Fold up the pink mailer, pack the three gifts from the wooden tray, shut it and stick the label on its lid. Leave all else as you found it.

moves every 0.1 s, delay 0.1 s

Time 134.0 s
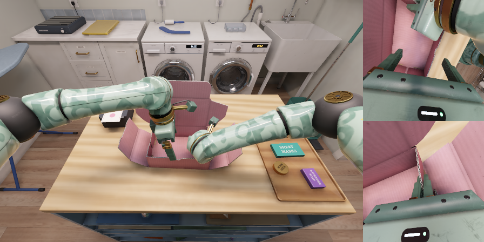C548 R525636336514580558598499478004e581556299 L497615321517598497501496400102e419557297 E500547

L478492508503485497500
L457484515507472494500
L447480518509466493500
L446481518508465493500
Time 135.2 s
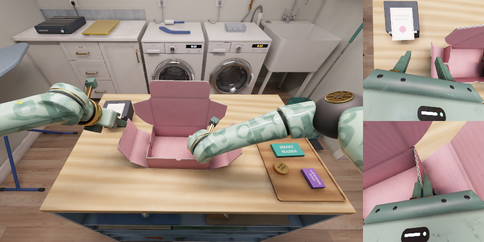C548 R526636336514580558597500478002e581556299 L444604337507583555599502485062e379553267 E500547

L492529503501495500500
L498511502
hold
hold
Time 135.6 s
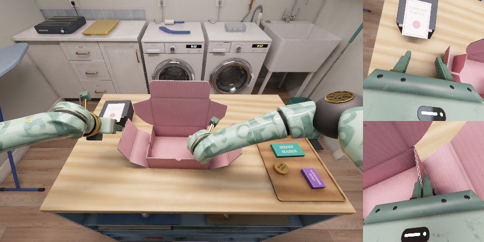C548 R526636336514580558597500478002e581556299 L438614339501582558600500497062e379558265 E500547

hold
hold
L518494499
L537488498499500499500
L545488498
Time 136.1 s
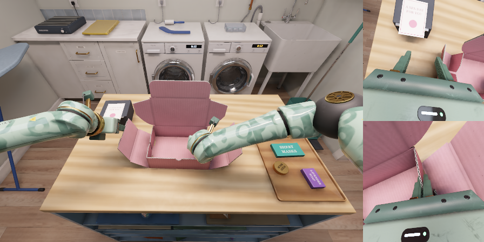C548 R526636336514580558597500478002e581556299 L443613338502582558600500497062e380558267 E500547

L545491498499499500500e528503530
L546497498e531504530
L546503500500500500500e534507528
L543514500
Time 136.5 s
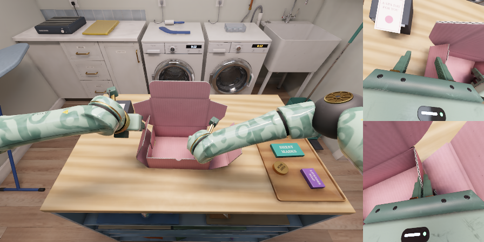C548 R525636336514580558597500478002e581556299 L463610337501582557600500498062e392560280 E500547

L537522500
L525532500
L512536500
L503525500
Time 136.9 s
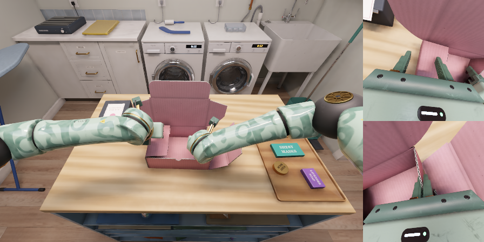C548 R525636336514580558597500478002e581556299 L476620337501582557600500498061e405567287 E500547

hold
hold
L499502501
L499503501500500500468
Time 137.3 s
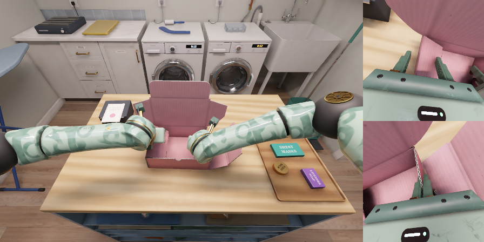C548 R525636336514580558597500478002e581556299 L477624337501582557600500498062e406571286 E500547

L499511502500500501500
L498518503499500502500
L497519503499500503500
L496515502500500503500
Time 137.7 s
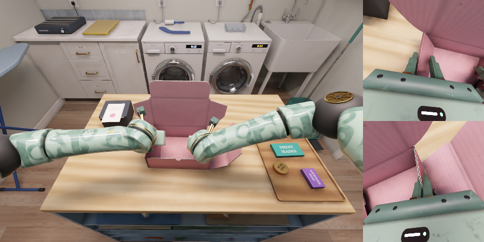C548 R525636336514580558597500478002e581556299 L476628337500582557600501498030e407572286 E500547

L496512501500500503500
L496510501500500504500
L496507501
hold
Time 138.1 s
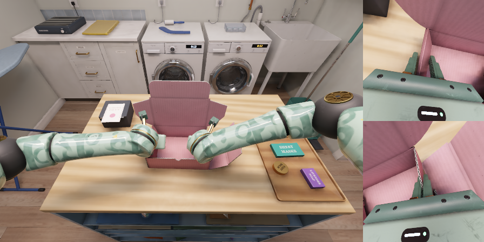C548 R525636336514580558597500478002e581556299 L476632337497582558600506497030e408574285 E500547

hold
hold
hold
L495502502499500507510e506496506
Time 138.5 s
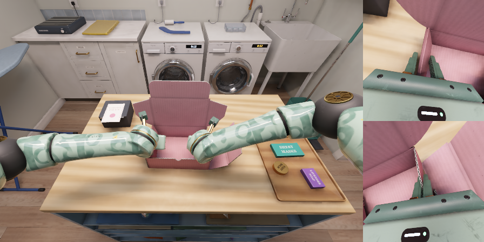C548 R525636336514580558597500478002e581556299 L475633337497582558600506498030e408575285 E500547

L492502502500500513500
L492503502500499515500
L494504501500499515500
L495507501500500514500
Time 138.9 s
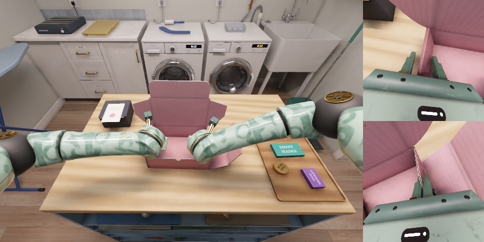C548 R525636336514580558597500478002e581556299 L474633337484580558598522498041e412574288 E500547

L495510501500500512500
L495511502499499508500
L497512501
L498511502
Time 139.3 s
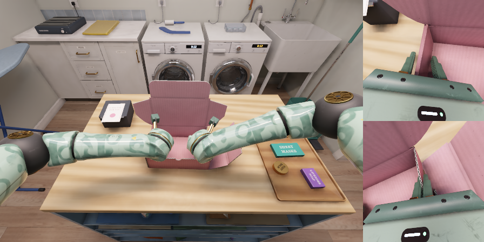C548 R525636337514580558597500478002e581556300 L472635337473577557594535497040e418575290 E500547

hold
hold
L498509503502500500460
L497510503
hold
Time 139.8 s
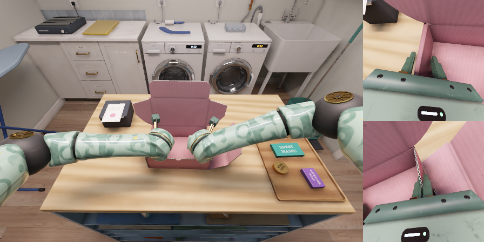C548 R525636337514580558597500478002e581556300 L473635337473578557594535497039e418576290 E500547

L497510503502500502500
hold
L496509503
hold
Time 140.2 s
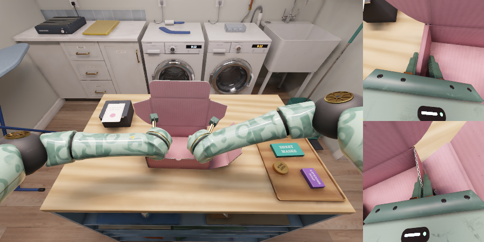C548 R525636337514580558597500478002e581556300 L473635337476579556595531497027e417575289 E500547

hold
L497510503502499506511
L497512503
hold
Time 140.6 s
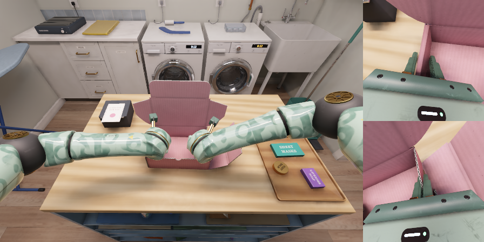C548 R525636337514580558597500478002e581556300 L473635337476579556595531496037e417575289 E500547

L498510503
L498511503
L498512503
L498513503
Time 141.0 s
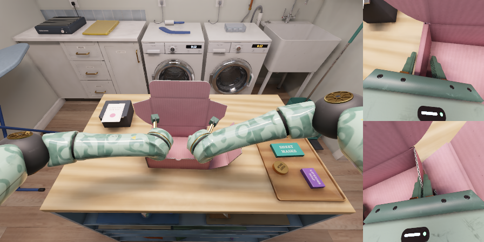C548 R525636337514580558597500478002e581556300 L473636337474579556594534496037e418576290 E500547

hold
L498513503
L498512503
L498508503503499500500
L498504503503499497500
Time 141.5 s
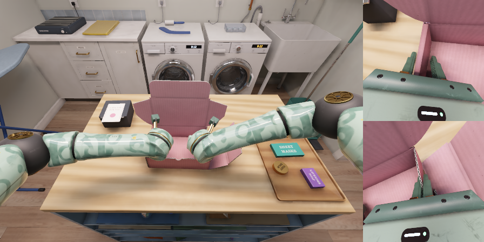C548 R525636337514580558597500477002e581556300 L473636337474579556594534496037e418576290 E500547

L500499503503498491500e488496497
L501495503502499485500
L502493502502500482500
L504493502501500482500
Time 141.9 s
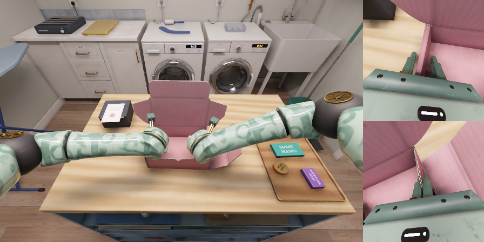C548 R525636336514580558597500478002e581556299 L473635337480580556597525498037e413574288 E500547

L504496502501500488500
hold
L500500501
hold
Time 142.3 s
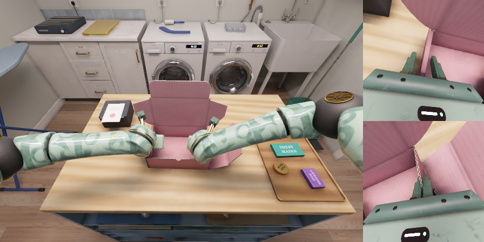C548 R525636336514580558597500478002e581556299 L474633337497582557600505498037e407574285 E500547

R500505502503500500514 L500501501500500500471
R500484498e503490501
R502461493503500500500e509475502
R505445488503498500500e517465500 L498501500
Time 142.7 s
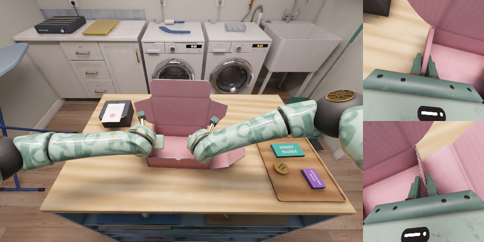C548 R525634335514580558597500478016e582554299 L475633337498582557600504498011e407573284 E500547

R510444484501497500500e521461497 L498502499
R520450485499495500500 L499502499499500502497
R531459488498493500500
R544475497498492500500
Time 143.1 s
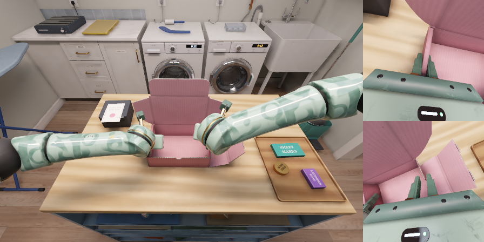C548 R530611330510579560598500483016e592538297 L474633337499582558600503498009e407573284 E500547

R554489506498493500500
R558497512498494500500
R555502513498494500500
R541520509499495499500e529510471
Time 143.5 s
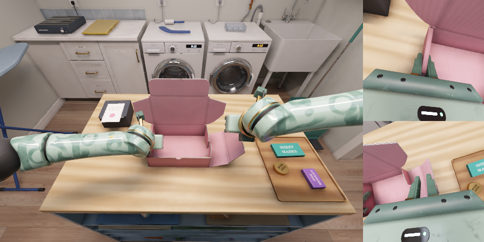C548 R551604331503581558600501493016e616535282 L474633337499582558600503498009e406573284 E500547

R525536505e511517488
R511528503e503513497
R504511501500500500500
hold
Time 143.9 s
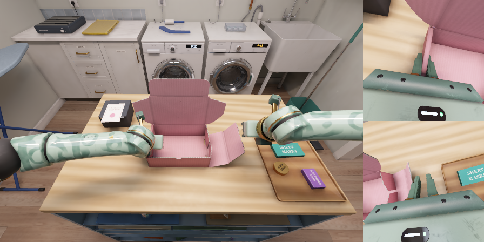C548 R564614334501582557600500498016e624541274 L474633337499582558600503498009e406574284 E500547

hold
hold
hold
R499499499
hold
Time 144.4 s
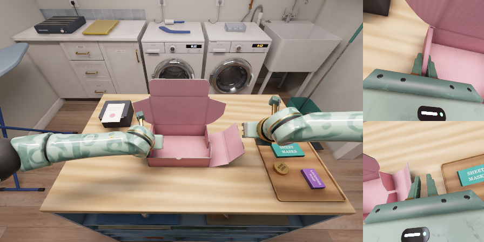C548 R564615335501582558600500498016e624541274 L474633337499582558600503498009e406574284 E500547

hold
hold
R482494502500499500540
R464488504500499500540
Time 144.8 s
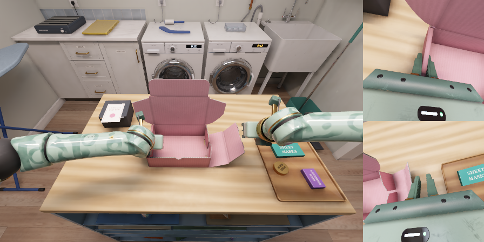C548 R563614334501582557600500498016e624541274 L474633337499582558600503498009e406574284 E500547

R455487505500499500537e468492531
R454490504
R455495502
R455502501
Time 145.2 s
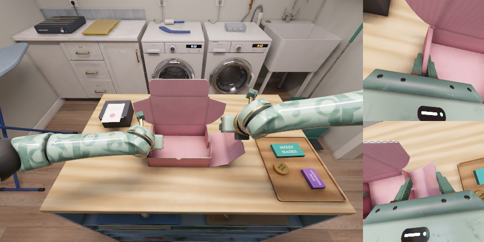C548 R547610336501582558600500499062e612538286 L474633337499582558600503498009e406574284 E500547

R457512500
R462521500e462513519
R475530500
R488534499
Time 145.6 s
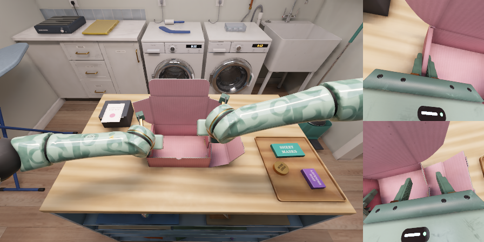C548 R527616336501582558600500499062e595542296 L474633337499582558600503498009e406574284 E500547

R497523499
R500508499
hold
hold
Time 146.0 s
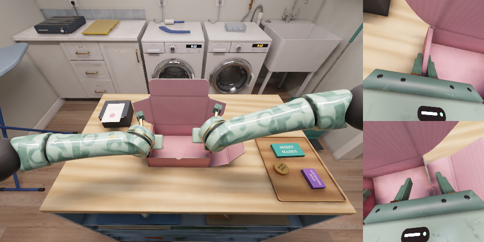C548 R525624336500582558600500499062e591549297 L474633337499582558600503498009e406574284 E500547

hold
hold
R501500500
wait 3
R501508501500500499468
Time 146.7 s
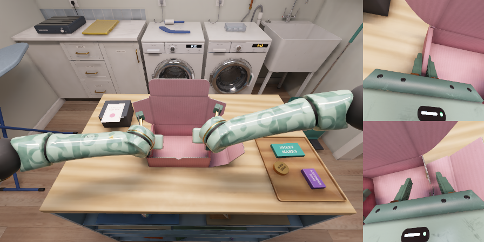C548 R525624336500582558600500499062e591549297 L474633337499582558600503498009e406574284 E500547

R502517502500500498500
R503518501500500498500
R503513500500500497500
R504510499500500496500
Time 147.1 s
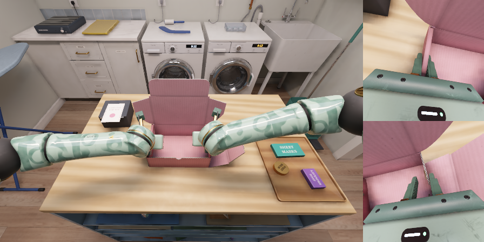C548 R526629336502582558600498499030e590552297 L474633337499582558600503498009e406574284 E500547

R504508500500500496500
hold
hold
hold
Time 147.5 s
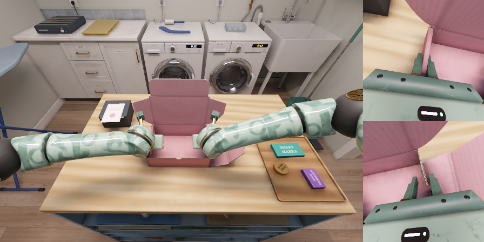C548 R527632337506581558600493499030e588554297 L474633337499582558600503498009e406574284 E500547

hold
R503500500500500494510e491495504
R506500499500500488500
R505501500500500486500
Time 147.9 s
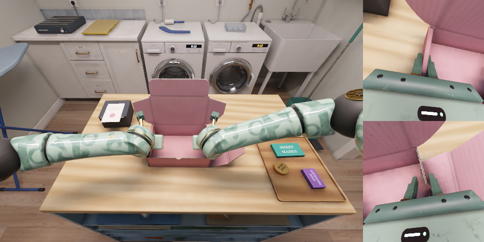C548 R528633336509581557599490499032e587553298 L474633337499582558600503498009e406574284 E500547

R504503500499501486500
R503505500499501487500
R502506499500500489500
R502508499500500493500
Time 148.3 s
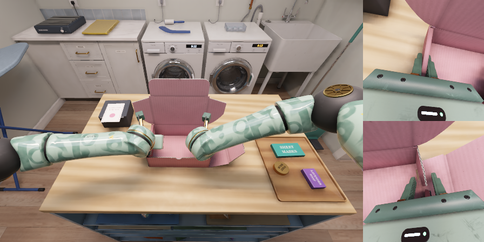C548 R530634336523579557596472499040e578553300 L474633337499582558600503498009e406573284 E500547

R501507500
R501506500
R501506500
hold
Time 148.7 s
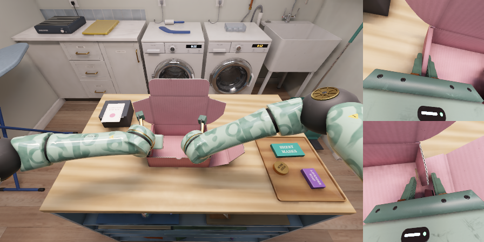C548 R530636337530576558593464499039e575554301 L474633337499582558600503498009e406574284 E500547

hold
R501508500
R501509500
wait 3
R502509500498500500462
R503509500
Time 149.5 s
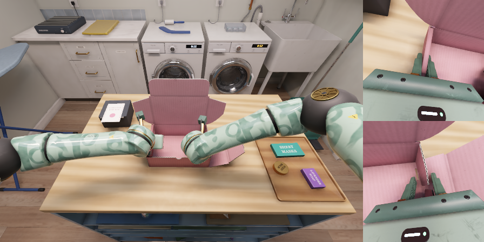C548 R530636337530576558593465499038e575555301 L474633337499582558600503498009e406574284 E500547

hold
R506507500
hold
R506506500
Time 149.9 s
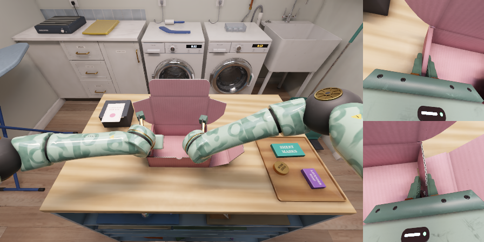C548 R529636336526578557595468500017e576555300 L475633337499582557600503498009e407574284 E500547

hold
hold
R506507500500501494521
R506508500
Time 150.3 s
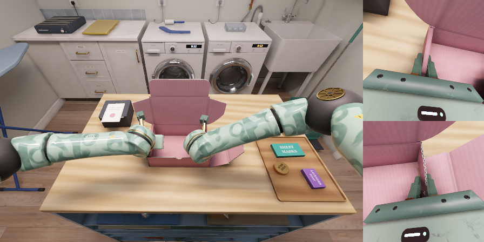C548 R529636336525578557595470500016e577555300 L475633337499582557600503498009e407574284 E500547

R501509500
hold
R500510500
R500511500
